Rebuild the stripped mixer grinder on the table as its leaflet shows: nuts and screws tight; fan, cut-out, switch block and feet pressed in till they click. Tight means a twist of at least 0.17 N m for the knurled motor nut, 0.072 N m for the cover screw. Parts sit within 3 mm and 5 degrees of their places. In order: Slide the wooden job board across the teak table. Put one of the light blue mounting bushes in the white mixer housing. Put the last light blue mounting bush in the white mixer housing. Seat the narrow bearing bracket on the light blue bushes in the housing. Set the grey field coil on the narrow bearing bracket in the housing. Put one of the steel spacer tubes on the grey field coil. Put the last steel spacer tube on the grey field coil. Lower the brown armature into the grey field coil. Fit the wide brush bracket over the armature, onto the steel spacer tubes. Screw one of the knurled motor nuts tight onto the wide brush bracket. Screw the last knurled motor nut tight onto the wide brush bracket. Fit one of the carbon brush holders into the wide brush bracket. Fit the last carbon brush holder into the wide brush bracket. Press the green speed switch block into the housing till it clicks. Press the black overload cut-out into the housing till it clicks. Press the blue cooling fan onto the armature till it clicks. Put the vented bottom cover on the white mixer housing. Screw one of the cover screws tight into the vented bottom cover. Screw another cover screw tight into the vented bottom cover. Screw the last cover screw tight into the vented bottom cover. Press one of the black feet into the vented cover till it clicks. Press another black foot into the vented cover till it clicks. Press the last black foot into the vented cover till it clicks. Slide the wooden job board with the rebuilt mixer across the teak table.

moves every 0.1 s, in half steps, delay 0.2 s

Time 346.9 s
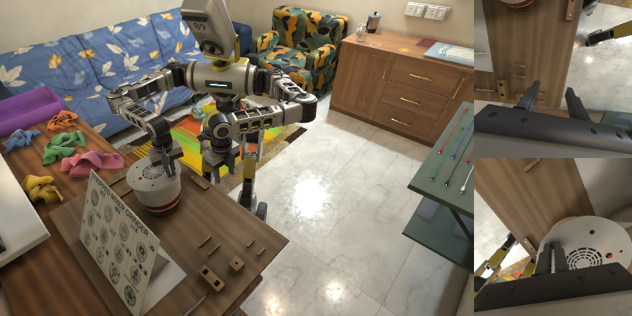C542 R436679429501600500412501453008e386630482 L486673418500600500575500566050e553621444

R502502499500598500500
R502502499500610500500
R502502499499614498500
R500502500499616498500e498494501
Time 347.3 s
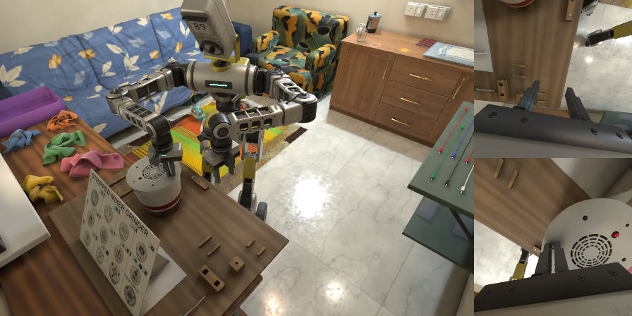C542 R436679429500600500400500499007e386630482 L486673418500600500575500566050e553621444

R500502500500616500500
R502502499500616500500
R502502499498616501500
R502502499498616501500
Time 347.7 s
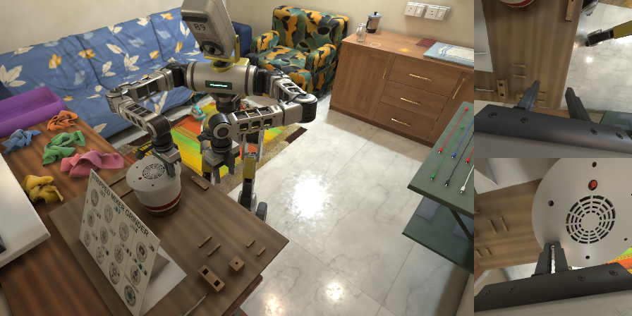C542 R436679429500600499433501574007e386629482 L486673418500600500575500566050e553621445

R502502499500616500500
R502502499499616498500
R502502499499616498500
R502502499500616500500
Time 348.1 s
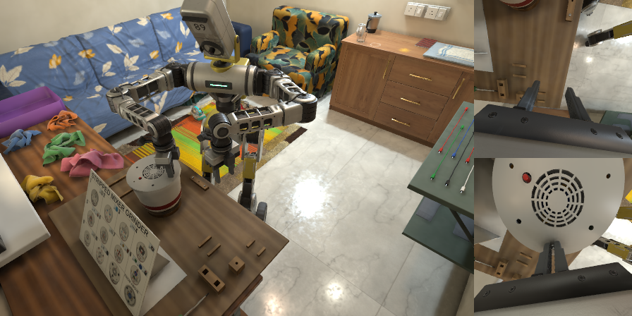C542 R435679429499600500512500599007e386629481 L486673418500600500575500566050e553621445

R502502499500616500500e503494498
R502502499498616501500
R501502497498616501500
R499502498498616501500
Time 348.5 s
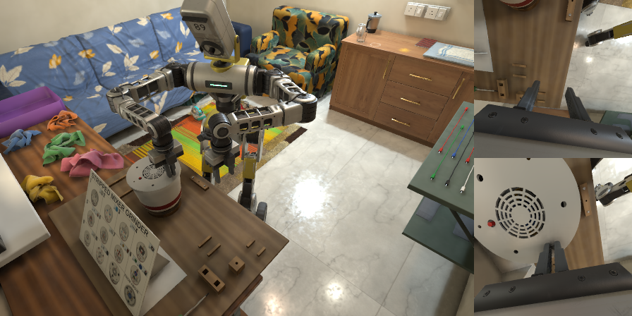C542 R436679429499600501583500556007e387629481 L486673418500600500575500566050e553621445

R500502500500616500500
R500502500500616500500
R500502500500616500500
R500502500500616500500
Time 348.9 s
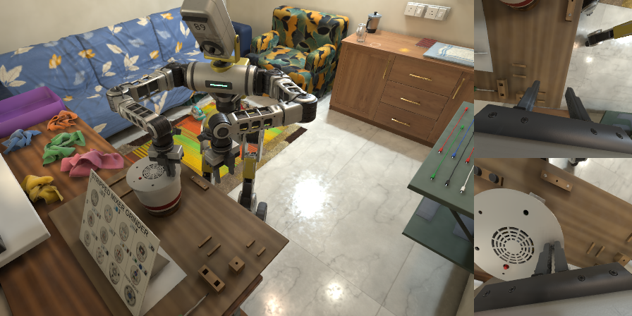C542 R436679429499600501597501474007e387628481 L486673418500600500575500566050e553621445

R500502500500614500500e500494500
R500502500500614500500
R500502500500616500500
R500502500500608500500
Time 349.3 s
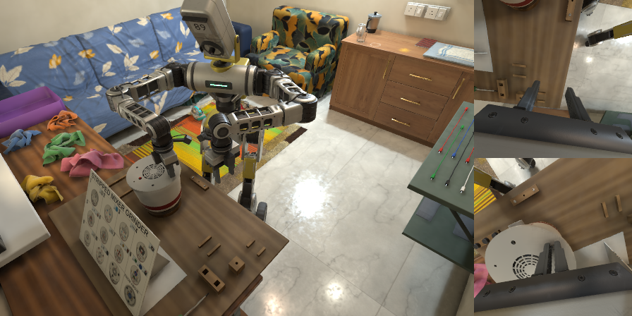C542 R436679429501600501544501410007e386628482 L486673418500600500575500566050e553621445

R500502500500588500500
R500502500501562502500
R500502500501532502500
hold
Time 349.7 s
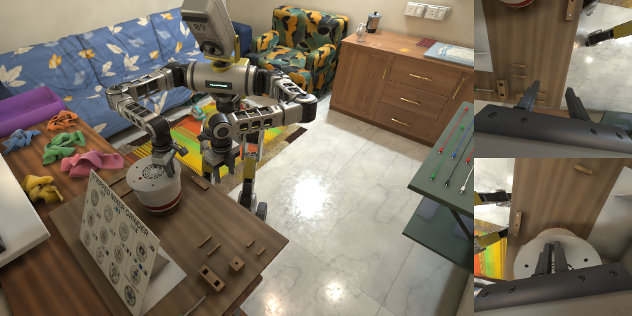C542 R436679429501600500465501406007e386627482 L486673418500600500575500566050e553621445

hold
R500502500500498500510
R500502500500498500506
hold
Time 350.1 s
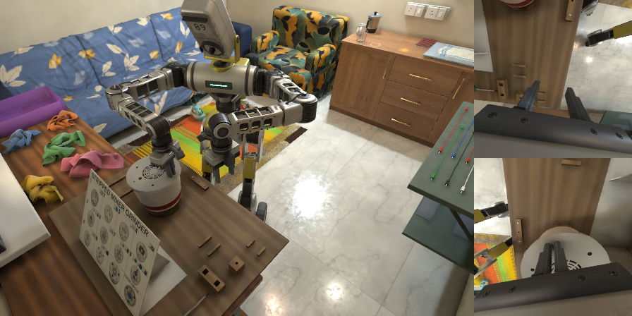C542 R436679429501600501456501410007e386627482 L486673418500600500575500566050e553621445

hold
hold
hold
R500500500500498500500
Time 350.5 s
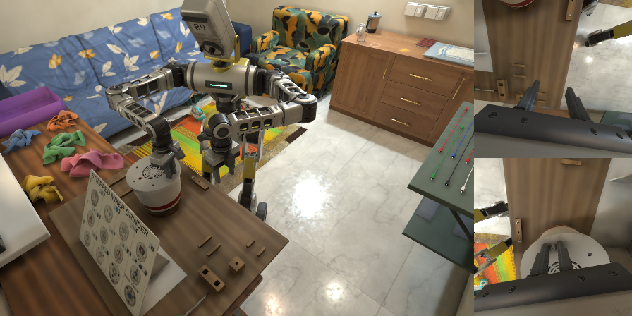C542 R436680429501600501457501410017e386627482 L486673418500600500575500566050e553621445

R500500500500474500500
R500500500500440500500
R500500500500412500500
R500500500500394500500
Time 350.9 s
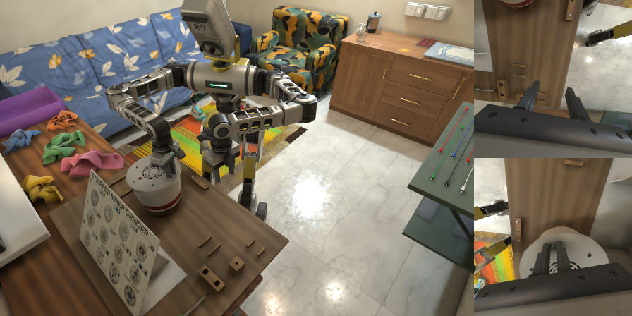C542 R436680429501600501470501405013e386627482 L486673418500600500575500566050e553621445

R500500500500386500500
R500500500500384500500
R500500500500384500500
R500500500500384500500
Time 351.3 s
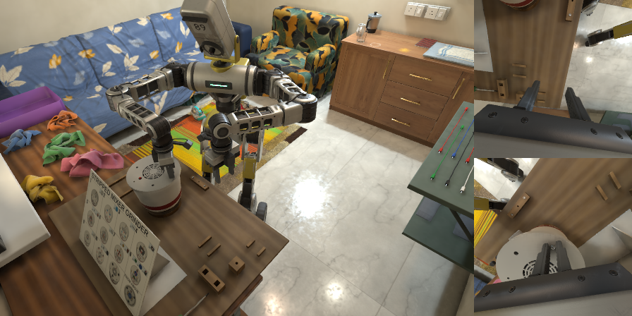C542 R436680429500600501535501406013e386628482 L486673418500600500575500566050e553621445

R500500500500384500500e502496499
R500500500500384500500
R500500500500384500500
R499500498500384500500
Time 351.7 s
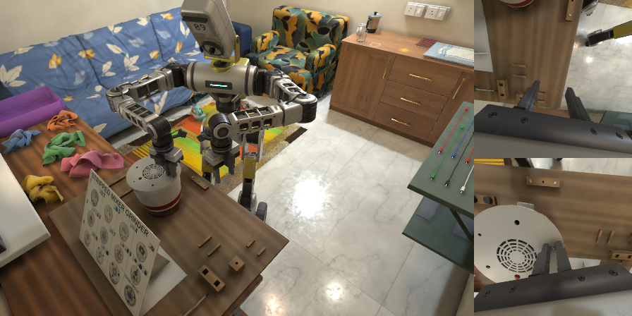C542 R436680429499600501594501465013e387628481 L486673418500600500575500566050e553621445

R499500498500384500500
R500500500500384500500
R500500500500384500500
R500500500500384500500
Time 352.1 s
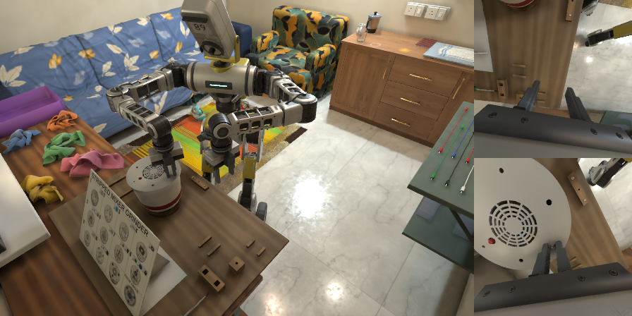C542 R436680429499600500588501548013e386629481 L486673418500600500575500566050e553621445

R500500500501384502500
R500500500501384502500
R500500500502384499500
R500500500502384499500
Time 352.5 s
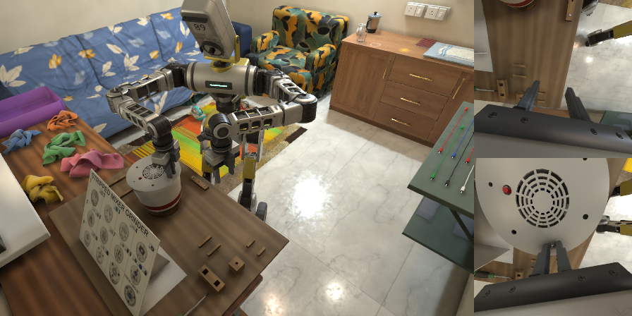C542 R436680429499600499521501598013e386629482 L486673418500600500575500566050e553621445

R500500500500386500500
R502500499500384500500
R500500500500384500500
R500500500500384500500
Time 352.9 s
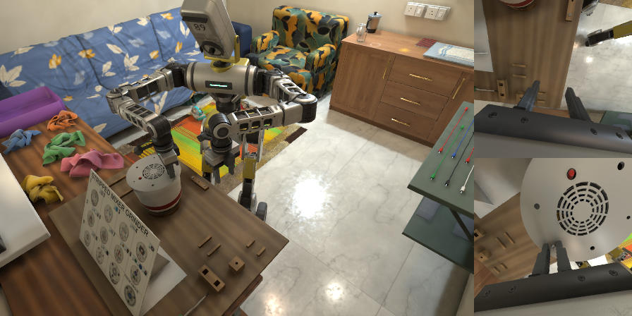C542 R436680429500600499440501580013e386630482 L486673418500600500575500566050e553621445

R500500500500384500500
R500500500500386500500
R500500500500402500500
R500500500500424500487e502494499
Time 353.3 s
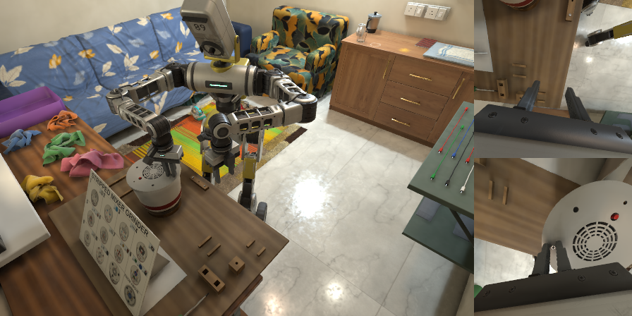C542 R436679429501600499400501508013e386631482 L486673418500600500575500566050e553621445

R500500500500454500500
R500500500500482500500
R500500500
R500500500500502500500
